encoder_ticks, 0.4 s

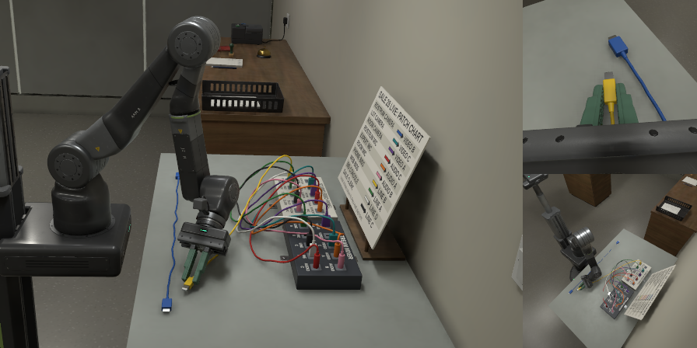R joints 14 49 121 -75 54 -13, 349 -271 885, -29 -73 -62, -93 37 0, 15. Torso joints 475. Base. Camera 369 -1478 1664, 9 91 -39, 100 -8 6
2211,2605,3422,1196,2661,1902,15,475,0,0,2048

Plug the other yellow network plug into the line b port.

2177,2478,3344,1441,2594,1596,0,475,0,0,2048
